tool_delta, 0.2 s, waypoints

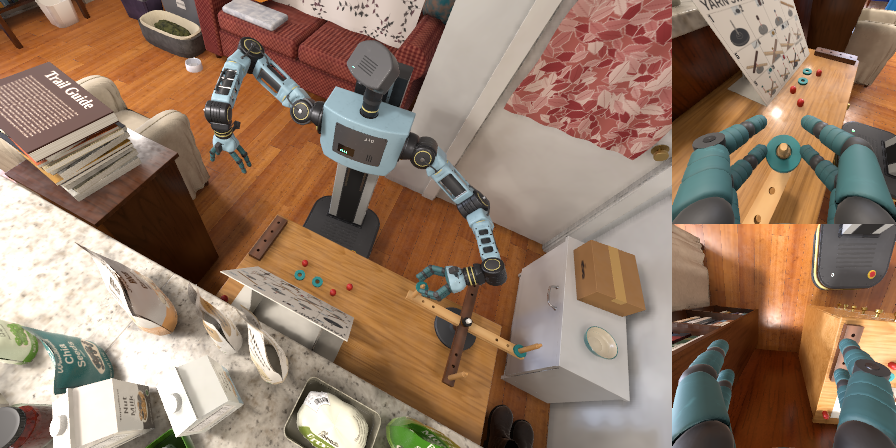R -291 899 814, 0 100 0, 94 0 -35, 112, tips 19 -66 131, 19 66 131, -19 66 131, -19 -66 131. L 407 945 375, -83 56 -2, -3 0 100, 34, tips 19 25 131, 19 -25 131, -19 -26 131, -19 26 131. Base. Camera 1831, 10 84 53, 99 -12 0

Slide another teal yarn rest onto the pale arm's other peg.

R500500500 L476500516m500512497r500489497
